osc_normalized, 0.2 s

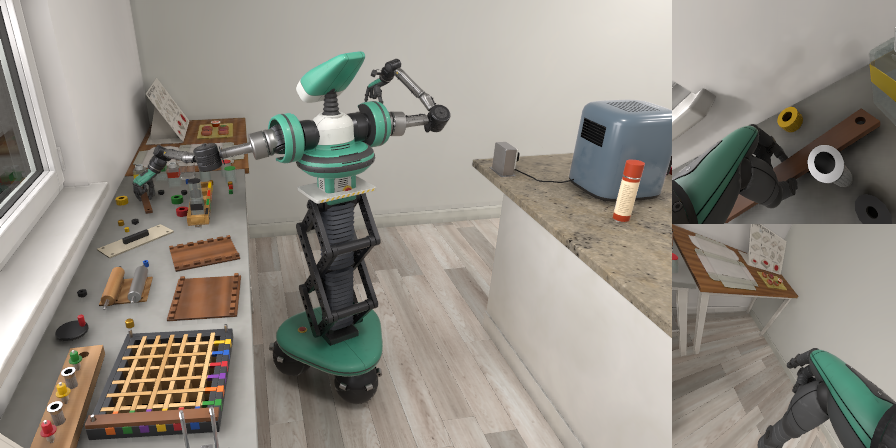R 319 -398 332, 1 1 -100, 99 17 1, 72, tips 15 -12 123, 15 105 124, 7 44 75, -10 40 66, -21 39 60. L 436 712 26, 0 1 -100, -7 -100 -1, 13, tips 15 -27 124, 15 -67 126, 6 -44 64, -10 -41 57, -22 -41 52. Base. Camera -1864 1004 962, 79 -43 -44, -48 -88 -1

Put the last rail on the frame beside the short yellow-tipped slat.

[0.000, 0.000, 0.000, 0.000, 0.000, 0.000, -0.49, 0.000, 0.000, 0.000, 0.000, 0.000, 0.000, 0.000, 0.000, 0.000, 0.000, 0.000, 0.000, 0.000, 0.000, 0.000, -0.004, -0.002, 0.246, 0.000, 0.000, 0.000, 1.00, 0.000, 0.000, 0.000, 0.000, 0.000, 0.000, 0.000, -0.006, -0.004, 0.001, -0.007, -0.008, -0.002, -0.006, -0.004, 0.000, 0.000, 0.000]
